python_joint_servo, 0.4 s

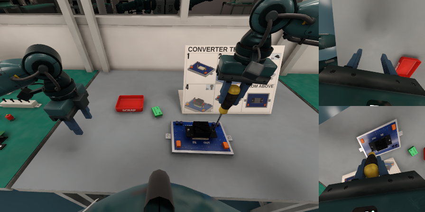R joints 117 51 -99 112 -70 94 -108, 402 -203 1004, 0 0 -100, 19 98 0, 29. L joints 79 61 -69 121 -89 101 -34, 384 250 919, 0 -1 -100, 100 -4 0, 56. Torso joints 316. Base. Head 0 43. Camera 111 0 1249, 73 0 -68, 0 -100 0
right.servo_j([2.034, 0.882, -1.732, 1.959, -1.229, 1.645, -1.881])
right.gripper.move(0.029)
left.servo_j([1.372, 1.069, -1.212, 2.109, -1.558, 1.769, -0.588])
left.gripper.move(0.056)
torso.move(0.316)
base.move(0.000, 0.000, 0.000)
head.move(0.000, 0.750)

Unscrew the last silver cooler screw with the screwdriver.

right.servo_j([2.005, 0.885, -1.672, 1.953, -1.235, 1.689, -2.486])
right.gripper.move(0.000)
left.servo_j([1.373, 1.069, -1.211, 2.110, -1.556, 1.770, -0.587])
torso.move(0.315)
